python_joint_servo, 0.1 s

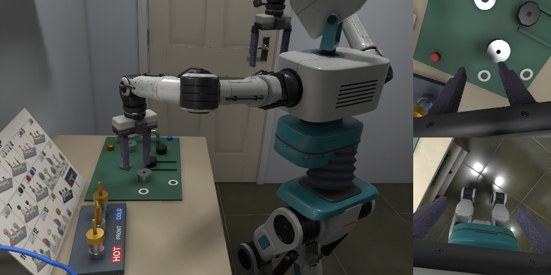R joints 133 6 -86 90 -47 97 -92, 302 40 362, 0 0 -100, 0 -100 0, 128. L joints 59 115 -72 109 99 -76 3, 242 576 94, 0 0 -100, 15 -99 0, 59. Torso joints 332. Base. Camera -692 910 685, 76 -48 -45, -51 -86 6
right.servo_j([2.313, 0.109, -1.496, 1.567, -0.827, 1.701, -1.603])
right.gripper.move(0.128)
left.servo_j([1.033, 2.015, -1.259, 1.908, 1.720, -1.329, 0.058])
left.gripper.move(0.059)
torso.move(0.332)
base.move(0.000, 0.000, 0.000)

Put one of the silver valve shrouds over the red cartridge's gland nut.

right.servo_j([2.312, 0.111, -1.496, 1.570, -0.827, 1.699, -1.602])
left.servo_j([1.027, 1.950, -1.269, 1.955, 1.673, -1.305, 0.548])
